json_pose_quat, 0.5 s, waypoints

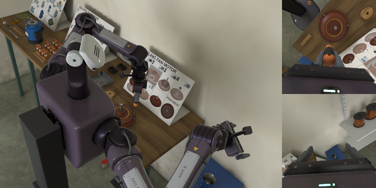R 464 -462 426, 81 -9 -57, -34 -88 -33, 110. L 464 116 213, 1 -1 -100, 72 69 0, 31. Base. Camera -334 -700 1266, 53 52 -67, 75 -65 9
{"right": {"position": [0.464, -0.462, 0.426], "rotation": [0.070, -0.855, 0.234, -0.456], "gripper": 0.110}, "left": {"position": [0.464, 0.116, 0.213], "rotation": [0.009, 0.393, 0.919, -0.001], "gripper": 0.031}, "base": [0.000, 0.000, 0.000]}

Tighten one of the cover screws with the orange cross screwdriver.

{"right": {"position": [0.464, -0.461, 0.426], "rotation": [0.070, -0.855, 0.234, -0.457]}, "left": {"position": [0.466, 0.117, 0.207], "rotation": [0.008, 0.168, 0.986, 0.002], "gripper": 0.022}}
